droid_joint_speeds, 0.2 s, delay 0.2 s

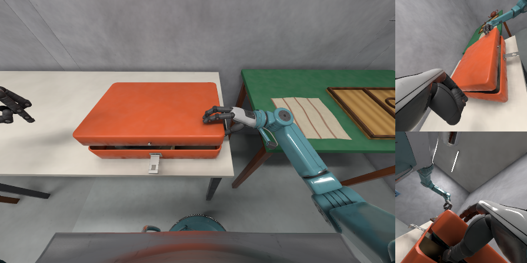R joints 31 27 -22 97 122 -67 -71, 447 -54 133, -6 85 -53, 6 53 85, 81, tips 15 -2 124, 21 94 126, 4 95 125. L joints 103 103 -83 101 126 -66 -51, 414 472 215, 12 -12 -98, -71 68 -18, 0, tips 21 -45 81, 17 -48 125, 6 -43 75. Torso joints 229. Base. Head 0 54. Camera 174 0 492, 58 0 -81, 0 -100 0

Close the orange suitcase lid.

[-0.01, 0.05, 0.05, 0.00, 0.05, -0.05, -0.01, 0.18, -0.005, 0.003, -0.001, 0.000, 0.000, 0.000, 0.000, 0.000, 0.000, 0.00, 0.00, 0.00, 0.00, 0.00, 0.00, 0.00, 1.00, 0.000, 0.000, 0.000, 0.000, 0.000, 0.000, 0.000, 0.000, 0.000, 0.000, 0.000, 0.000, 0.00, 0.00, 0.00]
